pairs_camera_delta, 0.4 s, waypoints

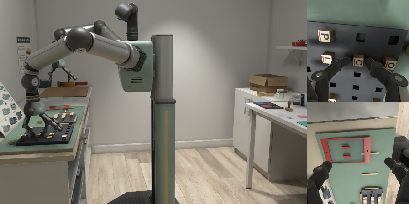R -630 -145 2120, 1 98 19, 99 -4 16, 100, tips 0 -59 145, 23 101 130, 0 58 147, -23 102 129. L -521 140 1417, 6 98 19, -99 9 -14, 24, tips 0 22 145, 23 -103 129, 0 -20 146, -23 -102 129. Base. Camera 454, 0 -98 -19

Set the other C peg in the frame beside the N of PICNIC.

R: position x=+0 y=+0 z=+0 rotation rx=+0.0 ry=+0.5 rz=+0.2 grip=-1 thumb thumb_x=+0 thumb_y=-1 thumb_z=+1 index index_x=+0 index_y=+1 index_z=-1 middle middle_x=+0 middle_y=+0 middle_z=+0 ring ring_x=+0 ring_y=+0 ring_z=+0 | L: position x=+0 y=+3 z=+1 rotation rx=+0.1 ry=+0.0 rz=-0.5 grip=+1 thumb thumb_x=+0 thumb_y=+1 thumb_z=+0 index index_x=+0 index_y=+0 index_z=+0 middle middle_x=+0 middle_y=+1 middle_z=+0 ring ring_x=+0 ring_y=+0 ring_z=+0 | base forward=+0 left=+0 turn_left=+0.0
